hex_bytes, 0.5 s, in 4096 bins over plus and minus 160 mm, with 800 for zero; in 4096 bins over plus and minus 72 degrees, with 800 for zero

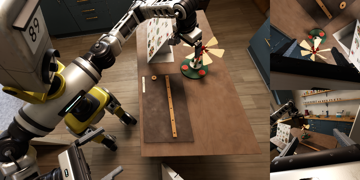R -127 381 14, 84 7 54, 55 -15 -83, 110. L 175 481 438, 24 97 5, -52 8 85, 110. Base. Camera 793, -12 89 44, 99 14 0

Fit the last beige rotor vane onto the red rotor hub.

done
